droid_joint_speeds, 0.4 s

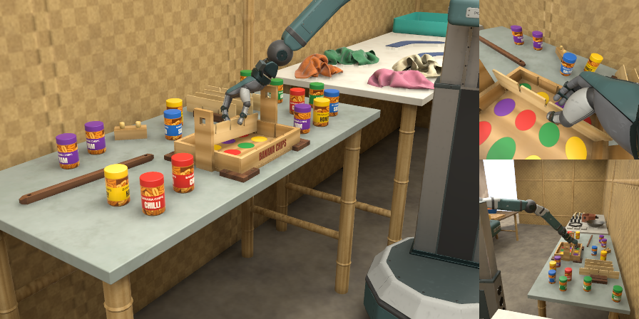R joints 60 88 48 4 47, 464 -633 86, 48 6 -88, -11 -99 -12, 26, tips 16 26 124, 21 67 125, 4 67 126. Torso joints 829. Base. Camera 1841 33 572, -84 -40 -37, -42 91 -1

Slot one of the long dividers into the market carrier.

[0.00, 0.02, -0.01, 0.00, 0.00, 0.76, 0.000, 0.010, 0.000, 0.001, -0.007, 0.000, 0.001, -0.009, -0.001, 0.000, 0.000, 0.000, 0.000]
